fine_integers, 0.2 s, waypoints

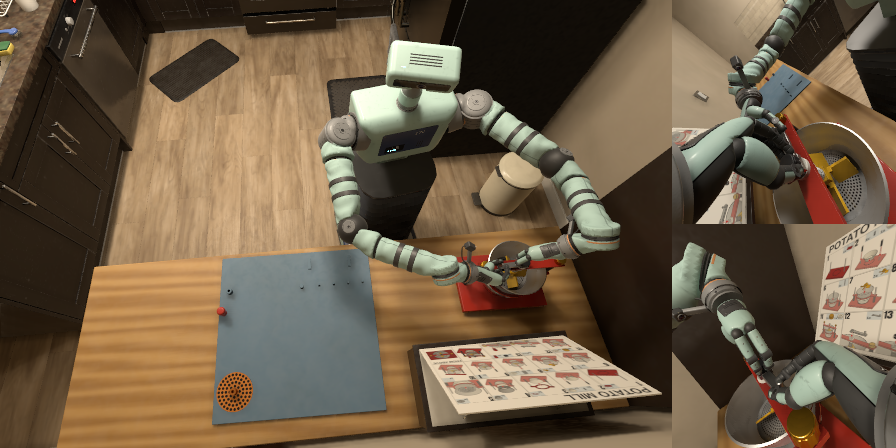R 580 139 218, -42 81 -40, 89 45 0, 0, tips 13 30 105, 14 48 105, 5 37 62. L 585 203 227, -1 0 -100, 7 100 0, 16, tips 16 -25 104, 19 -52 104, 4 -56 105. Base. Camera 791 -400 1207, -42 9 -90, 24 97 -1
57994,13912,21796,-10755,-17541,-6996,2,1259,2992,10457,1359,4835,10504,534,3674,6213,58454,20294,22652,-1075,-31335,7,1643,1643,-2521,10432,1860,-5241,10411,377,-5608,10494,0,0,0

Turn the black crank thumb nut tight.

58123,13883,21736,-10753,-17535,-6990,0,1260,3183,10459,1350,4857,10508,533,3663,6208,58730,20254,22658,154,-31338,21,1856,1580,-2479,10418,1860,-5441,10411,377,-5808,10494,-2,1,3
